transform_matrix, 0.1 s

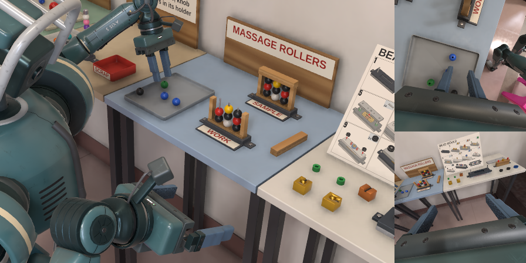R 374 -157 274, 62 66 -42, 73 -68 0, 110. L 244 603 99, 25 -21 -95, -60 -80 2, 33. Base. Camera 385 -776 820, -2 84 -55, 100 5 4
right matrix: 0.288 0.732 0.618 0.374 0.308 -0.682 0.664 -0.157 0.907 -0.001 -0.421 0.274; gripper: 0.110
left matrix: 0.760 -0.599 0.252 0.244 -0.562 -0.800 -0.208 0.603 0.326 0.016 -0.945 0.099; gripper: 0.033
base: 0.000 0.000 0.000

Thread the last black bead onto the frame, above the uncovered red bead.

right matrix: 0.288 0.731 0.618 0.374 0.308 -0.682 0.663 -0.157 0.907 0.000 -0.422 0.274
left matrix: 0.759 -0.584 0.286 0.203 -0.538 -0.811 -0.229 0.629 0.366 0.020 -0.930 0.074; gripper: 0.034
